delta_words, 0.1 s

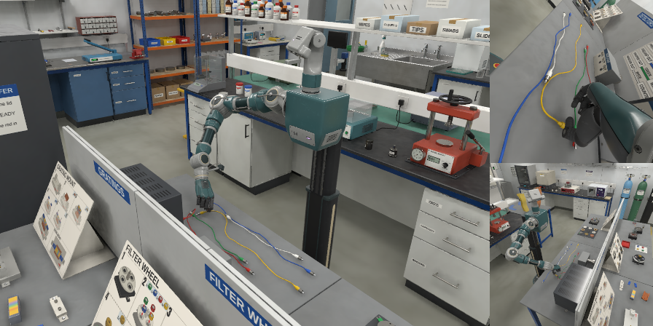R -168 915 1451, -16 98 -8, 43 0 -90, 11, tips 17 29 107, 18 65 108, 6 44 70, -10 41 61, -22 39 56. Base. Camera 946, 0 42 91, 100 -1 0

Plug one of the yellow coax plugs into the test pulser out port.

R right 2 away 1 tipaway 1 cw 14 tipright 3 close 1t500500500i500500500m500500503r500500502l501500503 B500500500
